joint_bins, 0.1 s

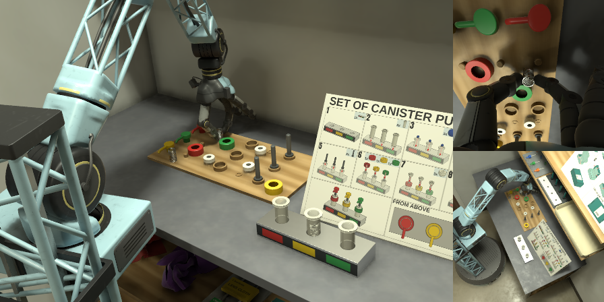R joints 10 42 13 97 -13 43 34, 757 -13 900, 0 -1 -100, 91 -41 0, 17, tips 0 -22 175, 30 117 164, 0 19 177, -30 120 161. Torso joints 504. Camera -602 -660 1637, 80 37 -48, 37 -92 -10

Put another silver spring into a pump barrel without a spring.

128 126 128 128 129 130 128 4 128 128 128 128 126 129 128 128 128 128 126 130 128
